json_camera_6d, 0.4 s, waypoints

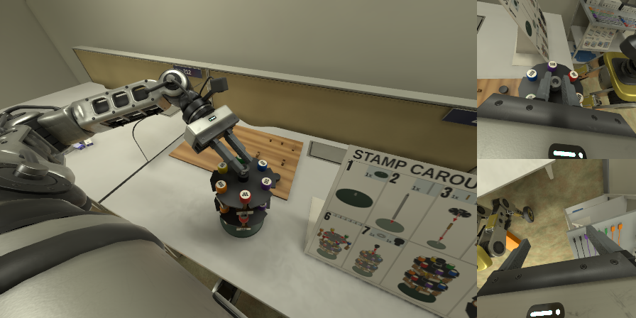R 496 399 -120, 0 71 70, 85 37 -37, 110. L 8 7 341, 66 75 1, -62 55 -55, 21. Base. Head 31 45. Camera 481, 0 -71 -70
{"right": {"position": [0.496, 0.399, -0.120], "rotation": [0.522, -0.599, 0.607, 0.853, 0.367, -0.371], "gripper": 0.110}, "left": {"position": [0.008, 0.007, 0.341], "rotation": [0.417, -0.361, -0.834, -0.623, 0.555, -0.552], "gripper": 0.021}, "base": [0.000, 0.000, 0.000], "head": [0.549, 0.779]}

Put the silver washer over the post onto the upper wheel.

{"right": {"position": [0.497, 0.399, -0.120], "rotation": [0.522, -0.599, 0.607, 0.853, 0.367, -0.371], "gripper": 0.110}, "left": {"position": [0.007, 0.010, 0.346], "rotation": [0.421, -0.367, -0.830, -0.612, 0.561, -0.558], "gripper": 0.018}, "base": [0.000, 0.000, 0.000], "head": [0.547, 0.779]}
